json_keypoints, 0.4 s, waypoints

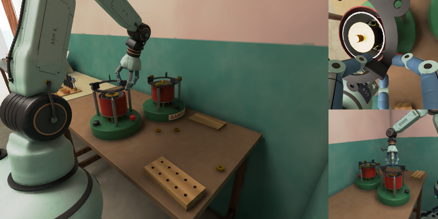R 402 77 241, -9 32 -94, 24 -91 -34, 35, tips 0 -29 147, 21 12 145, -20 12 146. Base. Camera -246 -485 506, 79 44 -43, 48 -88 -2
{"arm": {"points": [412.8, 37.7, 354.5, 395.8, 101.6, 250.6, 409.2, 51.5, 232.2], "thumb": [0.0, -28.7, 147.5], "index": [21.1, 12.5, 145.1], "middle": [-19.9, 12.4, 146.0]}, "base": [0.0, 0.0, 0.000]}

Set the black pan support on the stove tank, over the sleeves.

{"arm": {"points": [412.8, 38.2, 340.8, 397.2, 93.5, 233.6, 406.8, 57.3, 220.8], "thumb": [0.0, -10.5, 140.4], "index": [16.7, 1.7, 142.0], "middle": [-13.1, -0.7, 141.1]}, "base": [0.1, -0.1, 0.000]}
